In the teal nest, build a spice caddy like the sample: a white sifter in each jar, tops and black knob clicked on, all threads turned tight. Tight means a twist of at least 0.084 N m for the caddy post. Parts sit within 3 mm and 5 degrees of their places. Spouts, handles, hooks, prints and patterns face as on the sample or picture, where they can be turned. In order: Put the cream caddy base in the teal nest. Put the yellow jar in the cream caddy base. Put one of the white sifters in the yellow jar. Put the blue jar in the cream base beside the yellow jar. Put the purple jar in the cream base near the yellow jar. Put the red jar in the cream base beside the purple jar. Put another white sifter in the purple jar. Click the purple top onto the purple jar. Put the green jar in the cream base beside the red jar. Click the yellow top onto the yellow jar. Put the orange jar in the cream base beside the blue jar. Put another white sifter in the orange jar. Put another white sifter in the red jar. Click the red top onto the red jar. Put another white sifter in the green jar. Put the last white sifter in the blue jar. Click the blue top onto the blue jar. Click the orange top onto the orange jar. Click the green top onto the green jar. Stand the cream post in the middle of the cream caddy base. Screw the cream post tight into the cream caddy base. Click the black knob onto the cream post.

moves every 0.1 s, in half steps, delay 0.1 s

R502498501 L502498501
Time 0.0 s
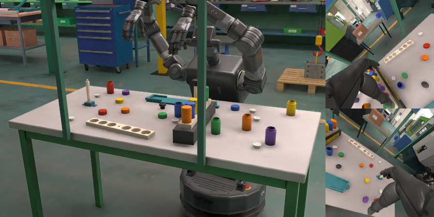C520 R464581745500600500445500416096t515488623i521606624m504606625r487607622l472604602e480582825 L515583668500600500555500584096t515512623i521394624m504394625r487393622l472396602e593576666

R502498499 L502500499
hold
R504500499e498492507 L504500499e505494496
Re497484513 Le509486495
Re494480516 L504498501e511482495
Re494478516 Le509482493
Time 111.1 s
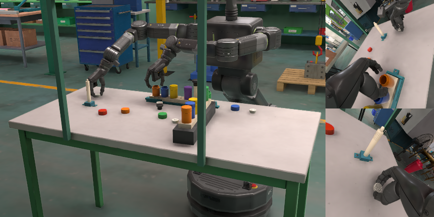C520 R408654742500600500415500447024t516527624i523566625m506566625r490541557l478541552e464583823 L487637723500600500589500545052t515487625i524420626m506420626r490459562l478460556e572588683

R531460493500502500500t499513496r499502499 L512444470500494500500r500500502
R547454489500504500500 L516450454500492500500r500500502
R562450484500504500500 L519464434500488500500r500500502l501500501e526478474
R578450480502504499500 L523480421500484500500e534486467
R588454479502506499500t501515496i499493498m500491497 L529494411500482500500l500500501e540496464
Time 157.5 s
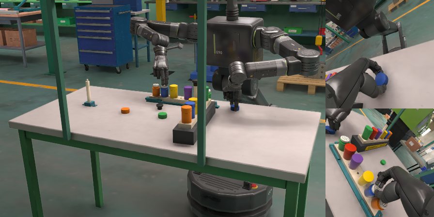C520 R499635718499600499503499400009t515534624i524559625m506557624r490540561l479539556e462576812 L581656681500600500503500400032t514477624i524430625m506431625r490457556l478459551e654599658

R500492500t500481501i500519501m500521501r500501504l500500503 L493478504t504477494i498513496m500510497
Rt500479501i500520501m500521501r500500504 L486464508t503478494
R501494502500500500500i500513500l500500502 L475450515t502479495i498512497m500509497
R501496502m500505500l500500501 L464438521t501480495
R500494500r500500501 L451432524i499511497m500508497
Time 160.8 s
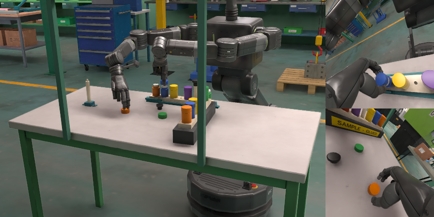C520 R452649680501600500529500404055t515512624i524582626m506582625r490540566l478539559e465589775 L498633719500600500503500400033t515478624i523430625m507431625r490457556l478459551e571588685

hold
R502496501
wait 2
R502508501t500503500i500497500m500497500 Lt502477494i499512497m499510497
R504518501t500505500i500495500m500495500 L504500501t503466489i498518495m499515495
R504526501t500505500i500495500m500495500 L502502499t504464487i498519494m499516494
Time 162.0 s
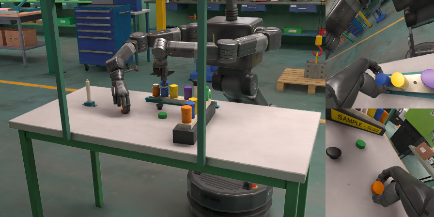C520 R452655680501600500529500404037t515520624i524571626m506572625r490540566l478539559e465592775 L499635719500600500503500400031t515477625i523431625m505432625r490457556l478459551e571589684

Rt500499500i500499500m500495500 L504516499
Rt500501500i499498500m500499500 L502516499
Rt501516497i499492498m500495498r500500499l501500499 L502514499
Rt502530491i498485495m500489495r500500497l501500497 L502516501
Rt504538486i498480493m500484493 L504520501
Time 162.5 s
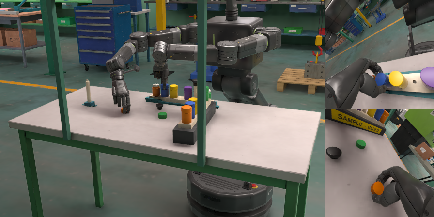C520 R452655680500600500529500404033t515521624i524569626m506568625r490540565l479539559e465592775 L499638719500600500503500400031t515478625i523431625m505432625r490457556l478459551e571591684

Rr500500497l501500497 L504526499e501508502
Rt504536487i497479494m499483493r500500497 L502526499t504462486i499518495
Rr500500497l500501498
Rr500500497l500500498
hold
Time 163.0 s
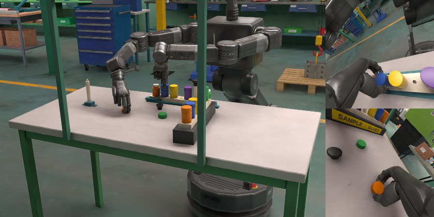C520 R452655680500600500529500404031t515522624i524569626m506568625r490540561l479540554e466592775 L499639719500600500503500400031t515478625i524431625m505433624r490457556l478459551e571591685

Ri497479493r500501497l500501498
hold
hold
R500498500r499501499l500501499
hold
R500498500
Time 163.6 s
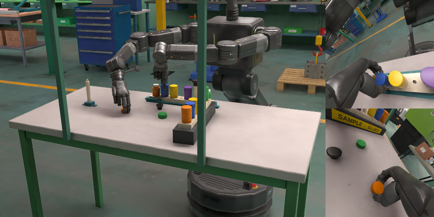C520 R452655680500600500529500404031t515522624i525569626m506568625r490541557l478541552e466592774 L499639719500600500503500400031t515478625i524431625m505433624r490457556l478459551e571591685

Rr500501499
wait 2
Rt504532489i497482494m500486494r500501499 L504508499t502480495i499509498m500508497
Rt503528491i497484495m500487495 L504496499t500501500i500501500m500501500
Rt503526493i498485496m500489496 L504494499500500500500i500499500m500499500
Rt503524493i498486496 Lt500501500i500498500m500499500
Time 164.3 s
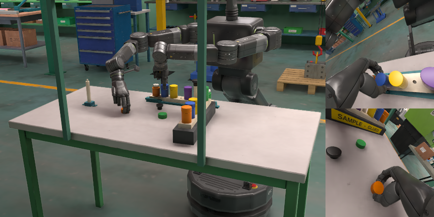C520 R452656680500600500529500404032t515522624i524569626m506568625r490543556l478542551e466592774 L498638719501600500503500400034t515480625i524431625m505432625r490457556l478459551e571591685

Rt503523494m499490497 L504496501t500501500i500498500m500498500
Rt503522494i498487496m499491497 L504492501t500502500i500498500m500498500
L502486501t500507499i500492500m500491500r500502503l500500502
Rt502521495i498487497 L502480501t500508499i500490500m500489500r500503504l500501503
Ri498487497m500492497 L503472497500498500500t500506500m501492500r500502507l501502506
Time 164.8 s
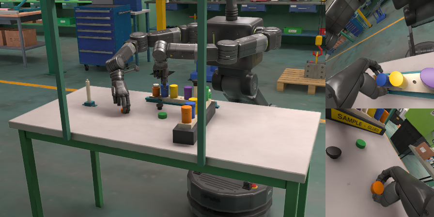C520 R451655680500600500529500404032t516522624i524569626m506568625r490543556l478542551e465592775 L499637718500600500503500400042t515483625i524426625m505427625r490458557l478459551e572591684

Rt501520495 L504466491500494500500t500502500m501496500
Ri498488497 L503462482500490500500r500500504l500500503
L501462475500484500500l500500502
L502470462500478500500r500500502
L500480450500472500500e523484477
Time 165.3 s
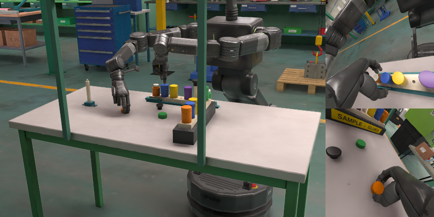C520 R452655680500600500529500404032t515521624i524569626m506568625r490543556l478542551e466592775 L498628714500600500512500401055t514489624i524418625m506418625r490460565l478460558e573587682

R504492501 L500494442500468500500l501500501
R505484503 L499502438500464500500
R509474510498502501500e494480514 L500512435501462502500
R517464516498504501500 L500514434501462502500
R525454528500506500500 L500516435498462501500
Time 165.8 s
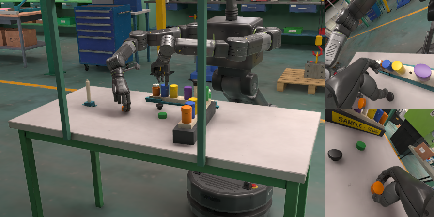C520 R453652681500600500528500404032t515521624i524569626m506568625r490543556l478542551e465590776 L498629699500600500541500409055t514489624i524418625m506418625r490460566l479461559e580585675

R534448538500508500500 L500516435498462501500
R543446550500512500500 L500518435500462500500
R552446558500514500500 L500520434500462500500e522504483
R558452565502516499500 L500522434500462500500e521502486
R561456570502516499500 L498522434499462502500
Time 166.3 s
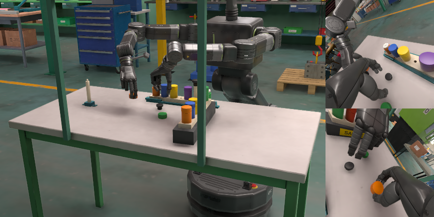C520 R461641691500600499520500402032t515522624i524569626m506567625r490543556l478542551e462581791 L497633684501600500566500425055t514489624i524418625m506418625r490460566l479461559e588587669

R566460571500516500500 L499526436499464502500
R566464573500516500500e506478571 L500532440500466500500
R564470571501516498500 L501536444500468500500
R561478568501516498500 L501536452498472501500
R555488561502514499500 L500532465498480501500
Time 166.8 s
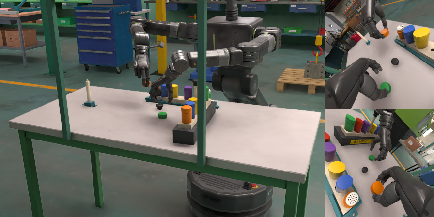C520 R476632710499600499506499400032t515522624i524569626m506567625r490543556l478542551e462574811 L497641667501600501586500449055t514489624i524418625m506418625r490460566l479461559e592590667

R548494553500512500500 L501526473500486500500
R539502541502510499500 L501520483500490500500
R529506529502508499500 L502512491
R518506518
R512506511
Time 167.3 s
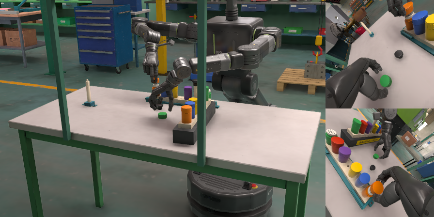C520 R487631723500600500495500400032t515522624i524569626m506567625r490543556l478542551e464577821 L496648661501600500592499460055t514489624i524418625m506418625r490460566l479461559e592593667

L502498501
hold
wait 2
R502498499500502500500
R504498501
hold
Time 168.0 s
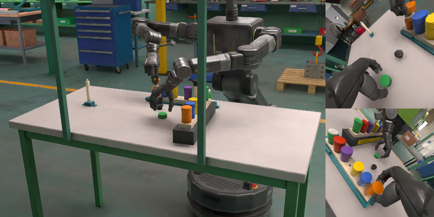C520 R487632724500600500495500400032t515522624i524569626m506567625r490543556l478542551e464577822 L496648661501600500592499460055t514489624i524418625m506418625r490460566l479461559e592593667

hold
Rm500493498
hold
hold
R502498499t503529491i498483495m500489496 L502510499t501495500i500505500m500504500
R499500498t504536487i498479493m500485494 L501522498
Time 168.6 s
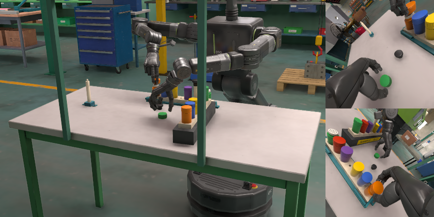C520 R488632724500600500494500400032t515522624i524569626m506568625r490543556l478542551e464577822 L496648661501600500592499460055t514489624i524418625m506418625r490460566l479461559e592593667

R499504498 L500532500t500495500i500505500m500504500
R500506500t504537487i497478493m499484494 L500532500501498502500t500496500i500505500m500504500
R502508499t505537486 L502522501t500496500i500505500m500504500e499508502
R502508499 L504510499t500496500i500505500m500504500e498500501
R502512501 Lt500496500i500504500m500504500
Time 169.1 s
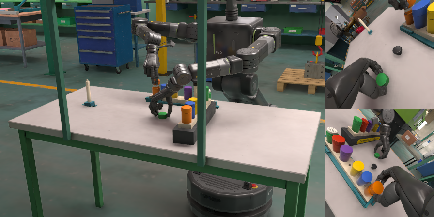C520 R487634723500600500494500400031t514522624i525568626m506567625r490543556l478542551e464578822 L496655661500600500592500461041t515482624i524427625m506425625r490460566l479461559e592597668

R502514501 L502500501t500496500i500504500m500504500
R502514501 Lt500501500i499499500m500504500
R502516499 Lm500504500
R502516499 Lt500498500i499501500m500499500
R502516501 Lt501484498i499508499m500504499r500500499l500500499
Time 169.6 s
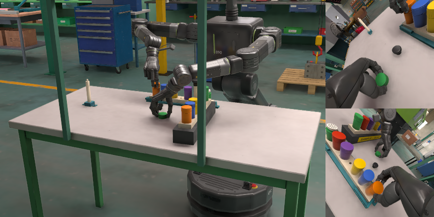C520 R487637723500600500494500400030t514522624i525568626m506567625r490543556l478542551e464579822 L496655661500600500592500461037t515481624i524429625m506430625r490460566l479461559e592597668

R502522501500500500500 Lt502476494i499512497m500508497r500500497l500500497
R502526501t507537486i496478492 Lt501481495i499510497
R503526503t505538486i496480493m500483493 Lt502479494i499512497m499510496r500500497l501500497
Lt502476493i499514497m499512496r500500497
Lt502475493l501499498
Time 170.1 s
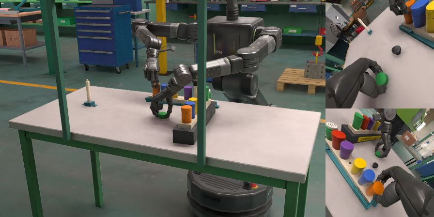C520 R487639723499600498494498400030t513521624i525567625m506566624r490543556l478542551e464579822 L496655661500600500592500461032t515477624i523430625m506430625r490460563l479460556e591597668

R501522504 Li498514496r500500497l500500498
Lt502474492i498514496l500500498
Lt503473491i498515496r500499497l500500498
Lt503472491m500512496l500499498
L499500496t503471491r500499498
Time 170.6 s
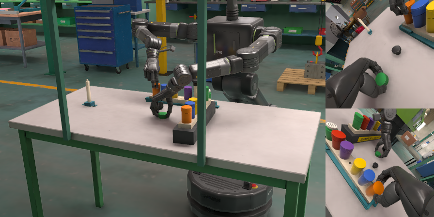C520 R487639723500600498494498400030t513521624i524567625m506566624r490543556l478542551e464580822 L496655661500600500592500461032t515477624i523430625m506431625r490460559l479460553e591597668

Li498516495m500513495r500499498l500499499
Lt503470490l500499499
Lr500499499
Lt503469489i498517495m499514495r499498499
Lt504468489
R501514504t503520495i499490497m500492497e499496498 L501496498t503472491i499515496m500512495
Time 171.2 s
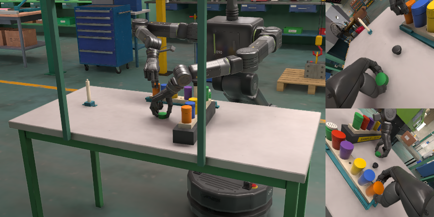C520 R487639723500600498494498400030t513521624i524567625m506566624r490543556l478542551e464580822 L496655661500600500592500461032t515477624i523430625m506431625r490458556l478458551e591597668

R501502504t501500500i500499500m500499500 L502492499500502500500t503475492i499514496m500511496
R503496503t500499500i500501500m500501500 L505484503500504500500t502477493i499513497m500510497
R503496503t500499500i499502500m500501500 L510478506500506500500t502478494i498512497m500509497
Rt500499500i499502500m500502500 L517470510500508500500t502479494i498511497m500508497
R505494503t500498500i500502500m500503500 L525466514500512500500t502480495
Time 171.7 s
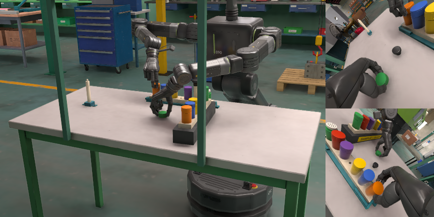C520 R487638723500600500494500400035t513519624i524569625m506568624r490543556l478542551e464579822 L497653661500600500591500459032t515477624i524430625m506431625r490457556l478458551e592596667

R502490501t501494500i500508500m500510500r500499504l500499502 L530462517500516500500t502481495
R499486498t501494500i500510500m500511501l501498505 L535462521500520500500
R493480498t501496500r500497504l500499504 L540462524500522500500t502482496i499510498m500507498
R485472498500502500500t501499500r500499505 L545462527500526500500
R470462496500504500500r500499505l500500502 L550464530500528500500
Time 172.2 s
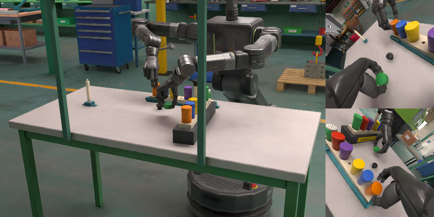C520 R487637723500600500494500400051t514513624i524578625m507578625r490542560l479540555e464578822 L503646665500600500585500448032t515477624i523430625m506431625r490457556l478458551e599592663

R455456494500506500500t501501500r500500504 L555468532500530500500e533486484
R439452490500508500500l500500502 L557472534502532499500e535488486
R424454488500510500500r500500501 L555474534502532499500e530490487
R413458487500510500500r500500501l500500502 L555476534502532499500e526494490
R405464487500512500500l501500501 L555478532500532500500
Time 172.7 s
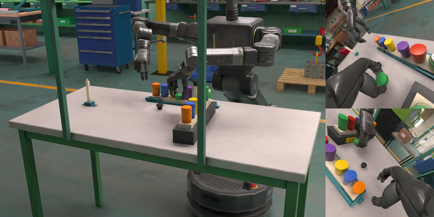C520 R473626721500600500488500401052t515513624i524580625m507580625r490540565l478540558e465576823 L517637674500600500567500426033t515478624i523430625m506431625r490457556l478458551e608589659

R400466485501512502500 L555478534500534500500
R401474487501512502500l501499501 L555482534502532499500
R400474485501512502500e496486470 L555480532502532499500
R400476485500512500500e496482464 L555482532499532498500
R398478485499512502500 L555484532499532498500e519492495
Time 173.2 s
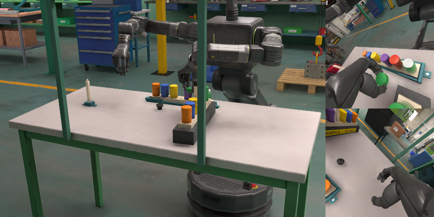C520 R447618717501600500478500402052t515513624i524580625m507580625r490540566l479539560e464574818 L530632682499600500543500410033t515478624i523430625m506431625r490457556l478458551e615588657

R396482486499514502500 L555488532502530499500e519494495
R398486485501514502500 L550490530500528500500
R403494486500512500500 L547500528500526500500
R411498486501512502500 L540502524500524500500
R420506489501510502500 L535504519502520499500
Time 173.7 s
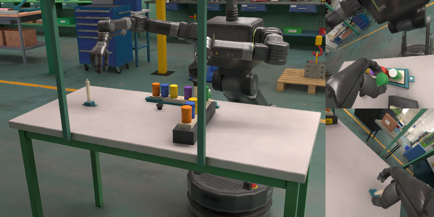C520 R424615713501600500469500405052t515513624i524580625m507580625r490540566l479539560e462571805 L542630690499600499520500402033t515478624i523430625m506431625r490457556l478458551e620587656

R435510491499508502500 L530506517502516499500
R451514495499506502500 L525508514499512498500
R468512497499506502500 L517506510499508498500
R481508497 L512504507500506500500
R493504498500502500500 L507504504
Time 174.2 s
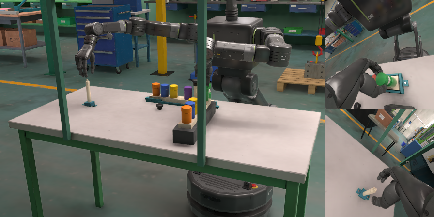C520 R405618710500600500462500408052t515513624i524580625m507580625r490540566l479539560e462574793 L549632694500600500505500400033t515478624i523430625m506431625r490457556l478458551e622589656

hold
R502498501
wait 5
L504498501
hold
hold
L502498501
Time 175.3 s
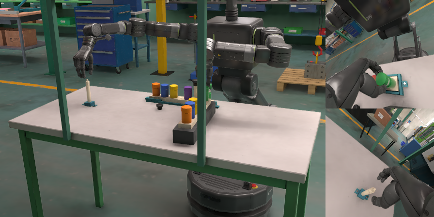C520 R404619710500600500461500408052t515513624i524580625m507580625r490540566l479539560e462574792 L550632695500600500504500400033t515478624i523430625m506431625r490457556l478458551e622590656

hold
Lt501479494i499512497m500509497
L502500499t503468489i498518495m499515495r500500501
L502502499t503466488i498519495m499516494
L502504499t504464487i498521494m499517494
L502506499r500500499
L502508499
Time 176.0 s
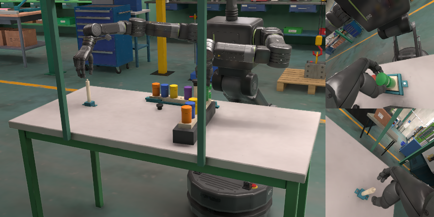C520 R404619710500600500461500408052t515513624i524580625m507580625r490540566l479539560e462574792 L550633695500600500504500400031t515477624i524431625m506432625r490457556l478458551e622590656

L502510499
L502512499
L502514501e498502501
L502516501
L504516501
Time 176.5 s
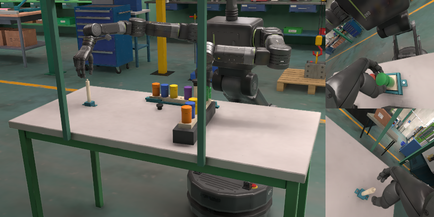C520 R404619710500600500461500408052t515513624i524580625m507580625r490540566l479539560e462574792 L550636694500600500504500400031t515478624i525431625m506432625r490457556l478458551e622591656

L504516499
L504516499
L502522499
L502526499
L504526499
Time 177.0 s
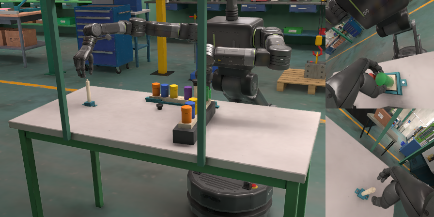C520 R404619710500600500461500408052t515513624i524580625m507580625r490540566l479539560e462574791 L550639695499600500504500400031t514478624i525431625m506432625r490457556l478458551e622593656

hold
hold
R501512498t500503500i500497500m500497500 L504508499t503471491i497514496m500512496
R499526498t500505500i500495500m500495500 L504496499t501490498i499505499m500504499
R500536500t500505500i500495500m500495500 L504494499t500501500i501500500m499500500
R502534501t500504500i500495500m500495500 Lt500501500i501499500m500499500
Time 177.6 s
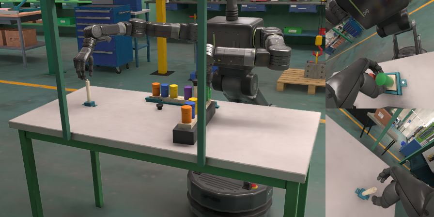C520 R403622710500600500461500408047t515516624i524578625m506577625r490540566l479539560e462576791 L550638695500600500504500400032t514478624i524431625m506432625r490457556l478458551e622593656

R505524503t500504500i500495500m500495500 Lt500501500i500499500m500499500
R503512503t500504500i500495500m500495500 L502494501t500501500i500498500m500498500
Rt500504500i500495500m500495500 L502490499t500505500i500495500m500495500r500501501l500501501
Rt500504500i500495500m500495500 L504486499t501509500i499489500m500489500r500501502
Rt500504500i500495500m500495500 L508484498500498500500t501510500i499488500m500488500r500502506l500501504
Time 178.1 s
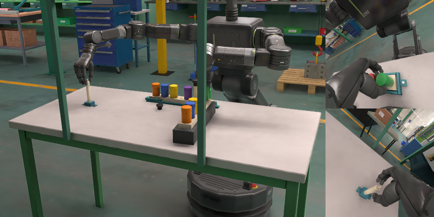C520 R403628710500600500461500408033t515522624i524570625m506569625r490540566l479539560e462579792 L550637694500600500504500400039t514482625i525428625m506428625r490457556l478459551e622592656

Rt500504500i500495500m500495500 L511478495500496500500t501506500r500501504l501501504
Rt500504500i500495500m500495500 L512472492500494500500l501501506e514480498
Rt500504500i500495500m500495500 L516468491500494500500r500502503
Rt500505500i500495500m500495500 L523462487500490500500r500502503l501501504
Rt500505500i500495500m500494500 L528456482500488500500r500501503l500500502
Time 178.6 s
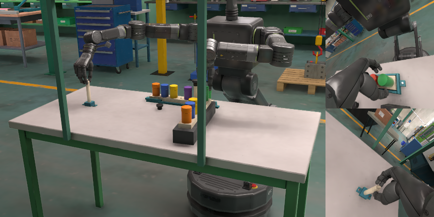C520 R403628710500600500461500408019t515528624i524562625m506561626r490540566l479539560e462578792 L552632693500600500507500400060t515491625i524416625m506416625r490460562l478461557e626589655

Rt499505500i500495500m500494500 L535452478500484500500l500500501
Rt500502499i499499499m500499499 L539452475500482500500r500499501
Rt501509497i499497498m500497497r500500499l500500499 L542452472500480500500r500499501
Rt502516494i498494497m499494496r500500497l500500497 L542454472500480500500r500499501
Rt502519494i498491497m499491496l501500497 L544458471500480500500e557476505
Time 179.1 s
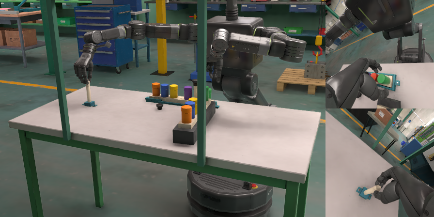C520 R403628710500600500461500408013t515531624i524558625m507558625r490540566l479539560e462578792 L560620687500600500521500402060t515491625i524416625m506416625r490460565l478461559e637584655

Rr500500497 L544462471500480500500r500500501e552480506
Rt501517495r500500497l501501497 L539468475500482500500e543488506
Rr500500497 L531474479500486500500e537494506
R502490499r500500497l500500498 L527480484500488500500
R504480499r500500497l500500498 L521484488500490500500
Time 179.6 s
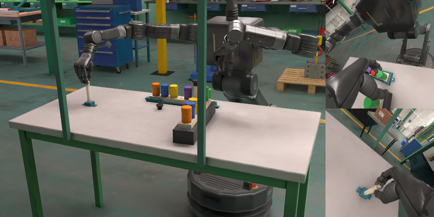C520 R403628710500600500461500408010t515532624i523558625m506557625r490540561l479540555e462579792 L570612680500600500537500407060t515491625i524416625m506416625r490460566l478461559e650580657

R510466499501498502500 L516488491500494500500
R519456501501494502500 L512492492500496500500
R534448501500488500500r500501498l500501498e502474514
R548442501500484500500e502468520
R566440500500476500500 L502498501
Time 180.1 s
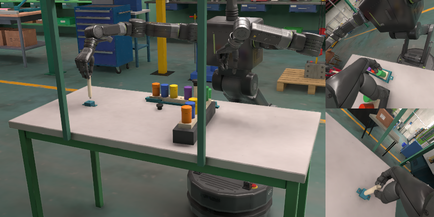C520 R407620710500600500465500407010t515532624i523558625m506557625r491540558l479540552e462575794 L573609678500600500542500409060t515491625i524416625m506416625r490460566l478461559e654580658

R581444500500470500500r499502499l500501499
R598452499500464500500
R604458500502462499500
R608464499501462498500
R610468498499460498500e503488518
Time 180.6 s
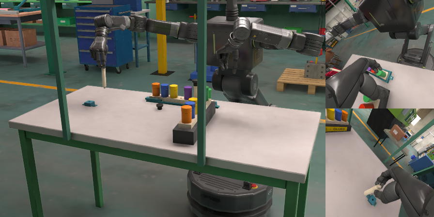C520 R427607710499600500490500400010t515532624i523558625m506557625r490542556l478542551e462570802 L573609678500600500542500409060t515491625i524416625m506416625r490460566l478461559e654580658

R610472498499460498500
R610472498500460500500
R612476498500460500500
R610476500499460498500
R608478501501460498500
